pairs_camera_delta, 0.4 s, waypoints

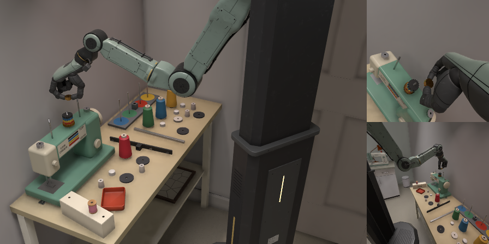R -429 -85 1588, 0 84 54, -100 -5 7, 9, tips 22 36 128, 24 75 130, 8 54 76, -13 51 68. Base. Camera 1102, 0 -84 -54

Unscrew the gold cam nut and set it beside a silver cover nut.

position x=+37 y=-35 z=+72 rotation rx=-0.1 ry=+0.1 rz=-0.1 grip=-9 thumb thumb_x=+2 thumb_y=+10 thumb_z=-4 index index_x=+2 index_y=-10 index_z=-5 middle middle_x=+0 middle_y=+0 middle_z=+0 ring ring_x=+0 ring_y=+0 ring_z=+0 | base forward=+0 left=+0 turn_left=+0.0
